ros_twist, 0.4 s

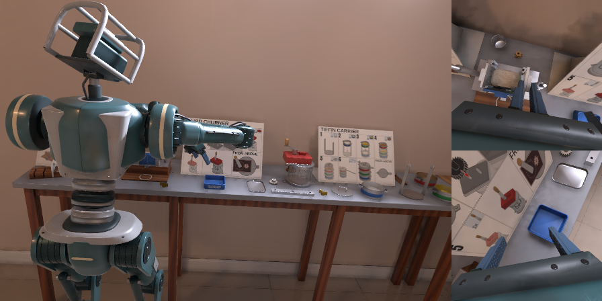R 453 -321 125, 33 -41 -85, -77 -63 1, 88. L 527 -104 173, 49 0 -87, 1 -100 1, 13. Base. Camera -921 -374 690, 94 -4 -35, -1 -100 8

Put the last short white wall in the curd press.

right_twist: {linear: {x: 0.000, y: 0.000, z: 0.000}, angular: {x: 0.00, y: 0.00, z: 0.00}}
right_gripper: {position: 0.088}
left_twist: {linear: {x: 0.005, y: 0.000, z: -0.013}, angular: {x: 0.02, y: 0.01, z: 0.00}}
left_gripper: {position: 0.008}
cmd_vel: {linear: {x: 0.000, y: 0.000}, angular: {z: 0.000}}
